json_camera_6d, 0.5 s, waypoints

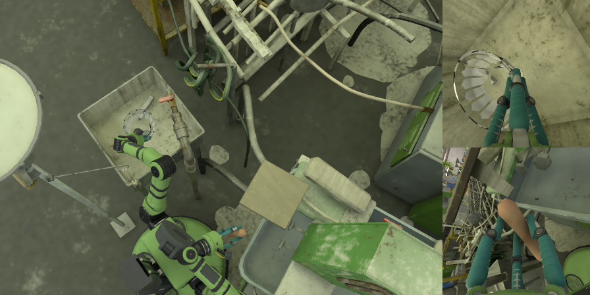R 58 328 1729, 79 -28 54, 33 94 1, 44. L -372 -46 2204, 35 -14 93, 50 86 -6, 11. Camera 2808, 1 -29 -96
{"right": {"position": [0.058, 0.328, 1.729], "rotation": [0.510, -0.173, -0.842, 0.329, 0.944, 0.005], "gripper": 0.044}, "left": {"position": [-0.372, -0.046, 2.204], "rotation": [0.791, -0.487, -0.371, 0.503, 0.862, -0.060], "gripper": 0.011}}

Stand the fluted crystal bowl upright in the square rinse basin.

{"right": {"position": [0.058, 0.330, 1.729], "rotation": [0.510, -0.170, -0.843, 0.329, 0.944, 0.008], "gripper": 0.035}, "left": {"position": [-0.371, -0.018, 2.220], "rotation": [0.811, -0.439, -0.387, 0.455, 0.889, -0.055], "gripper": 0.000}}
